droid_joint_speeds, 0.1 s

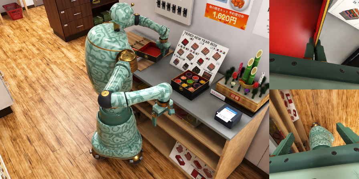R joints 105 135 -92 128 -130 114 -154, 165 -548 159, 1 0 -100, -94 -34 -1, 110. L joints 94 33 -92 101 119 -105 134, 485 132 118, -1 0 -100, 54 -84 0, 5. Torso joints 291. Base. Camera -239 -1323 1112, 23 73 -65, 94 -33 -4

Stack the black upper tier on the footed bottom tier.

[0.00, 0.00, 0.00, 0.00, 0.00, 0.00, 0.00, 0.00, 0.08, -0.73, -0.04, -0.65, 0.08, 0.02, 0.14, 1.00, 0.000, 0.000, 0.000, 0.00]
